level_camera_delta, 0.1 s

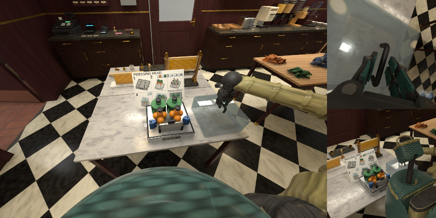R 398 514 537, 25 93 26, 94 -30 16, 32. Base. Camera 691, 0 73 68, 100 0 0

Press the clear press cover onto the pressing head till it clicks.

R500500500500500500468 B500500500
